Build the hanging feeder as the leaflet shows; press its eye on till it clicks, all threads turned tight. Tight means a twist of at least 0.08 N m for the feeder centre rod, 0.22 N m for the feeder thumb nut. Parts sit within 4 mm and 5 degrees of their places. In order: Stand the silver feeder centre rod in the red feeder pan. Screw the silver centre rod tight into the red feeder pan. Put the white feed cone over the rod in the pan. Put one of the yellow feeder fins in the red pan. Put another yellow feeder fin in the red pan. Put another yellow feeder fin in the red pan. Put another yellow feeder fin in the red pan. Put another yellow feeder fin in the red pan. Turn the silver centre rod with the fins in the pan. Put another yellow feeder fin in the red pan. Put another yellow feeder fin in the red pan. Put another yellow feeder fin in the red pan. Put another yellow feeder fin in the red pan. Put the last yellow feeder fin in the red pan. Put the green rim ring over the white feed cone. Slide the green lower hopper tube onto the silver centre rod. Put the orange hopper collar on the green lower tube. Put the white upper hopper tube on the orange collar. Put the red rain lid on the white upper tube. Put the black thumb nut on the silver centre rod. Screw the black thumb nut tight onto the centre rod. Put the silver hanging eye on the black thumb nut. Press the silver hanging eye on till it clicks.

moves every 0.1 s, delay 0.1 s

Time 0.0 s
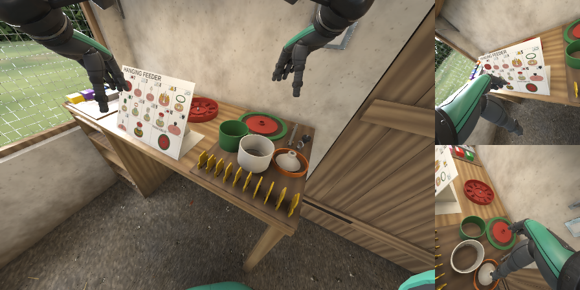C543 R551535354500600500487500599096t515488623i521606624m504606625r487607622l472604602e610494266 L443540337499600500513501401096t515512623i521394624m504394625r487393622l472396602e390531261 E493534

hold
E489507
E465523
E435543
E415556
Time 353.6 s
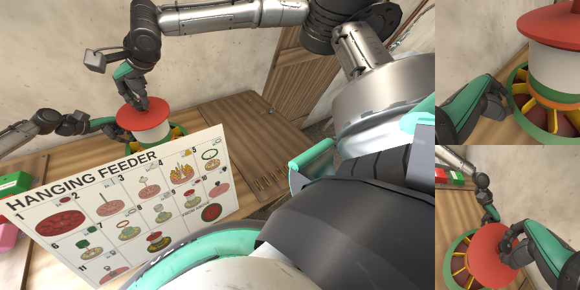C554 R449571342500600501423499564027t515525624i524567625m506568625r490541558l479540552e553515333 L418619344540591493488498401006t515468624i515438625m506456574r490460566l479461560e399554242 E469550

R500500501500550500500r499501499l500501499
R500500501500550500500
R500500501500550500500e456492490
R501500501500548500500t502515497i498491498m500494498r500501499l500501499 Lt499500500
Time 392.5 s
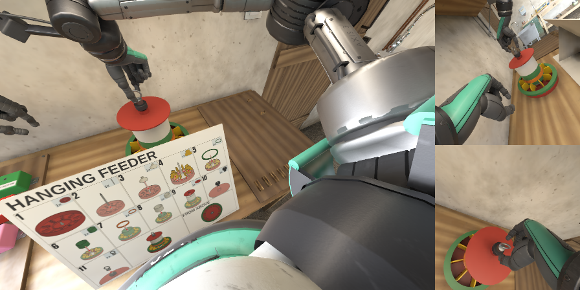C554 R450562342500600500483500599022t515521624i515573626m506544574r490540566l479539559e538512331 L386574315523595522430532436006t515468625i516438626m506456574r490460566l479461560e386543215 E469550

hold
R500501500
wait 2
R500500499
R500501499
hold
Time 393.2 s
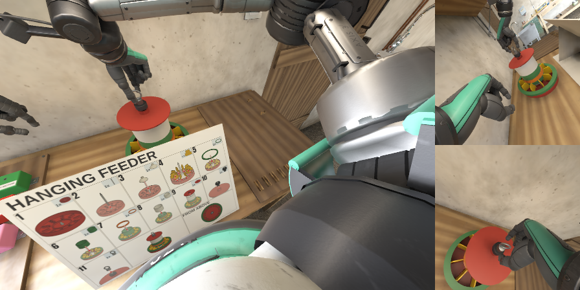C554 R450562342500600500483500599022t515521624i515573626m506544574r490540566l479539559e538512331 L386574315523595522430532436006t515468625i516438626m506456574r490460566l479461560e386543215 E469550

hold
R500500500
R500498500
R500488500
R502476500
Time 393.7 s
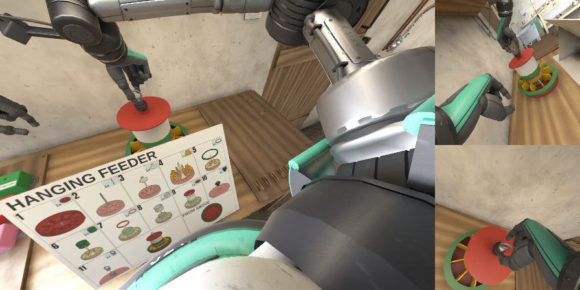C554 R450560342500600500483500599022t515521624i515573626m506544574r490540566l479539559e538512331 L386574315523595522430532436006t515468625i516438626m506456574r490460566l479461560e386543215 E469550

R509471497e509487497
R519472492e516485497
R534478486
R545485481
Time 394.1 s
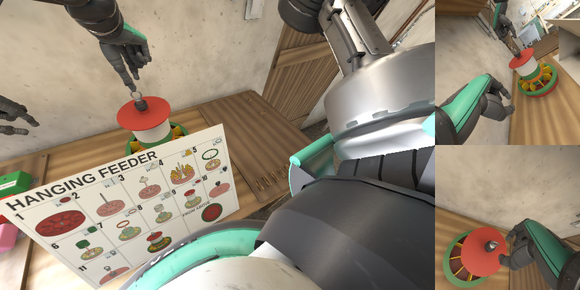C554 R458549338500600500483500599022t515521624i515573626m506544574r490540566l479539559e546506330 L386574315524595522430532436006t515468625i516438626m506456574r490460566l479461560e386543215 E469550

R550492478
R550497478
R546504480e541504496
R541508483e537504494
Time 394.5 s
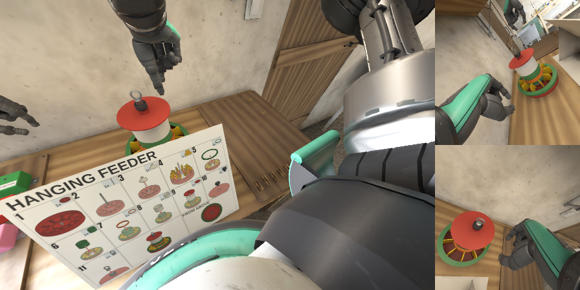C554 R479548329499600501483499599022t515521624i515573626m506544574r490540566l479539559e564507330 L386574315524595522430532436006t515468625i516438626m506456574r490460566l479461560e386543215 E469550

R531506487
R521503492
R511501496
hold
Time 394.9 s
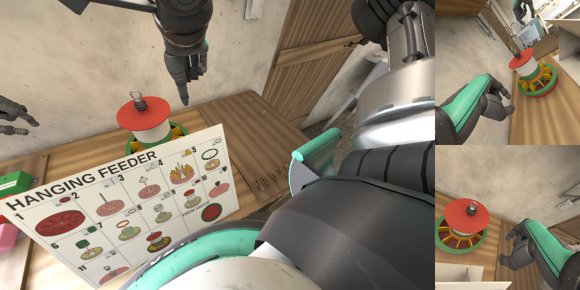C554 R489550325500600500483500599022t515521624i515573626m506544574r490540566l479539559e574509328 L386574315523595522430532436006t515468625i516438626m506456574r490460566l479461560e386543215 E469550

hold
hold
hold
hold
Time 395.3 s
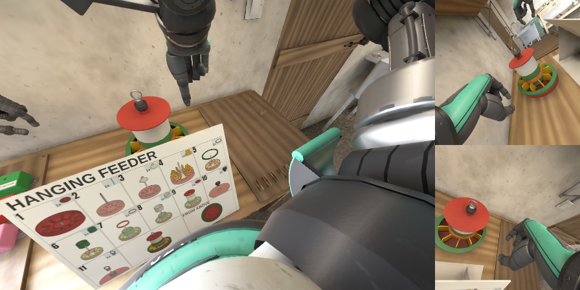C554 R489550325500600500483500599022t515521624i515573626m506544574r490540566l479539559e574509328 L386574315523595522430532436006t515468625i516438626m506456574r490460566l479461560e386543215 E469550

hold
hold
hold
hold
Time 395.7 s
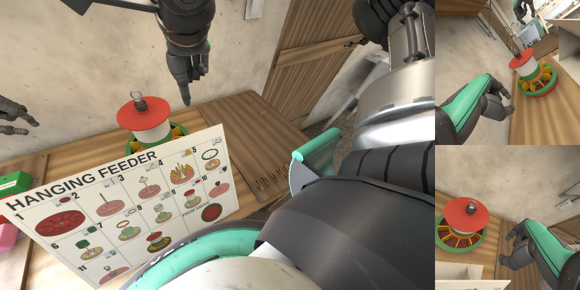C554 R489550325500600500483500599022t515521624i515573626m506544574r490540566l479539559e574509328 L386574315523595522430532436006t515468625i516438626m506456574r490460566l479461560e386543215 E469550

hold
hold
hold
hold
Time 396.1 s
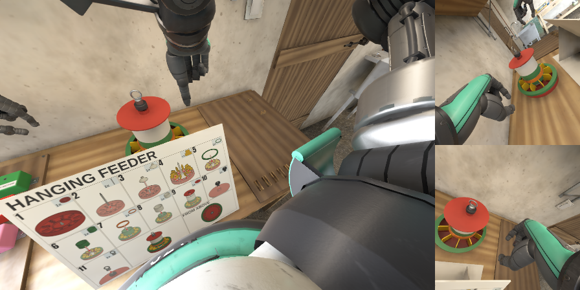C554 R489550325500600500483500599022t515521624i515573626m506544574r490540566l479539559e574509328 L386574315523595522430532436006t515468625i516438626m506456574r490460566l479461560e386543215 E469550

done
